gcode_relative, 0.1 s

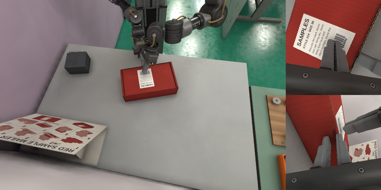R 361 -70 70, 98 10 -15, 15 2 99, 12. L 421 -66 100, 40 -29 -87, -91 -26 -32, 2. Base. Camera 863 -52 798, -40 -4 -92, 4 100 -6

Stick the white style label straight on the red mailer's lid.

T1 G91 G1 X-9.7 Y-10.1 Z6.2 A0.0 B0.0 C0.0 S17.9
T2 G91 G1 X1.1 Y21.7 Z4.5 A0.0 B-1.2 C0.8 S22.0
